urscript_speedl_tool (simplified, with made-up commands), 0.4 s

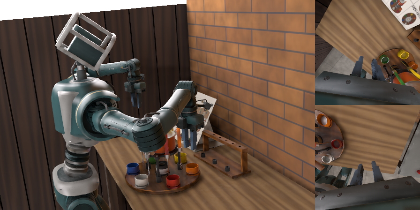R 76 527 1324, 0 100 1, 68 1 -74, 26. L -150 530 1947, 0 100 0, 77 0 -64, 26. Base. Camera 803, -2 27 96, 100 8 0

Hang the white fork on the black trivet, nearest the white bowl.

right: speedl(in_tool([-0.004, 0.016, 0.000, 0.00, -0.02, 0.06]), a=5)
right: rq_move(196)
left: speedl(in_tool([0.000, 0.000, 0.000, 0.00, 0.00, 0.00]), a=5)
left: rq_move(196)
set_base([0.000, 0.000, 0.000])
